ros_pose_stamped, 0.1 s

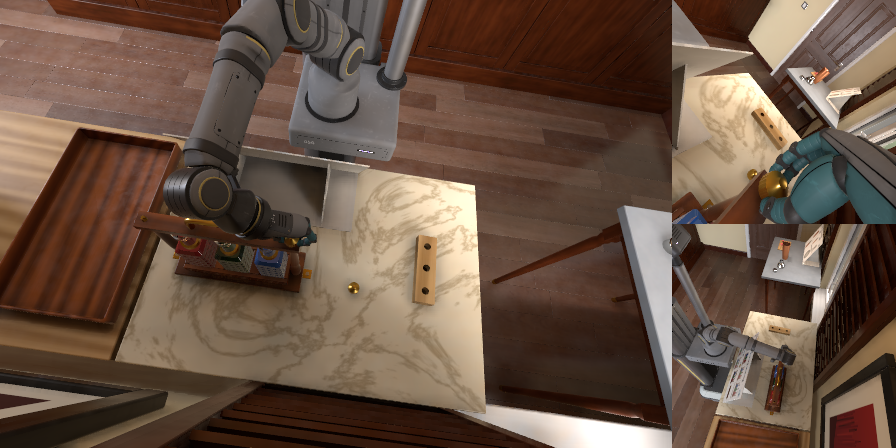R 514 -18 256, 0 0 -100, -13 99 0, 21, tips 12 20 104, 21 53 106, 6 54 105. Base. Camera 706 44 802, -39 2 -92, -13 99 8
pose: {position: {x: 0.5144, y: -0.0183, z: 0.2564}, orientation: {x: 0.063, y: -0.998, z: 0.002, w: 0.001}}
gripper: {position: 0.0207}
thumb: {thumb_x: 0.0117, thumb_y: 0.0202, thumb_z: 0.1042}
index: {index_x: 0.0210, index_y: 0.0533, index_z: 0.1059}
middle: {middle_x: 0.0056, middle_y: 0.0535, middle_z: 0.1048}
base: {forward: 0.0000, left: 0.0000, turn_left: 0.000}

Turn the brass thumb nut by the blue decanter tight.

pose: {position: {x: 0.5143, y: -0.0192, z: 0.2571}, orientation: {x: -0.253, y: -0.968, z: 0.002, w: 0.001}}
gripper: {position: 0.0061}
thumb: {thumb_x: 0.0137, thumb_y: 0.0331, thumb_z: 0.1014}
index: {index_x: 0.0192, index_y: 0.0448, index_z: 0.1035}
middle: {middle_x: 0.0054, middle_y: 0.0487, middle_z: 0.1028}
